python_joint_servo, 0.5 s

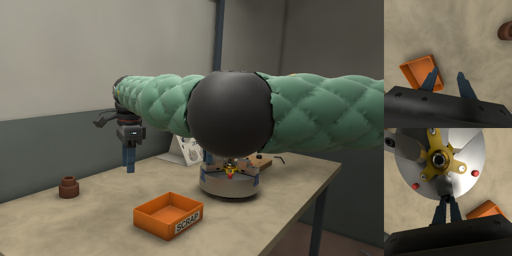R joints 79 11 -81 89 -102 97 15, 762 171 126, 0 0 -100, -88 48 0, 11. L joints 91 57 -93 89 90 -87 92, 850 450 152, 1 0 -100, 87 -50 0, 46. Torso joints 688. Base. Camera 208 1048 451, 57 -80 -21, -81 -59 5
right.servo_j([1.376, 0.186, -1.407, 1.551, -1.772, 1.691, 0.269])
right.gripper.move(0.011)
left.servo_j([1.591, 1.000, -1.632, 1.560, 1.567, -1.518, 1.608])
left.gripper.move(0.046)
torso.move(0.688)
base.move(0.000, 0.000, 0.000)

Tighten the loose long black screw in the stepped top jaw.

right.servo_j([1.321, 0.181, -1.334, 1.551, -1.827, 1.746, 1.330])
right.gripper.move(0.000)
left.servo_j([1.593, 1.000, -1.631, 1.560, 1.568, -1.519, 1.608])
torso.move(0.687)
